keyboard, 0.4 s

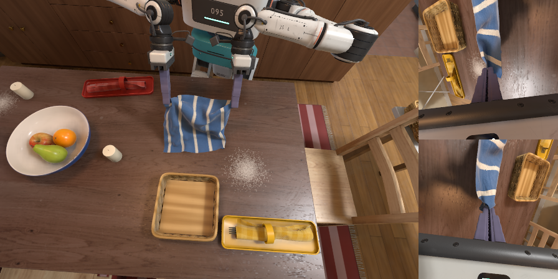R -141 563 419, -3 86 -51, -4 -51 -86, 2. L 99 563 407, -3 86 -51, 5 51 86, 2. Base. Camera 754, 2 90 43, 100 -2 0

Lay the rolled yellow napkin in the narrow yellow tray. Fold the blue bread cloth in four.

R> r50 w2 k8 x2 L> r50 w1 k7 x2
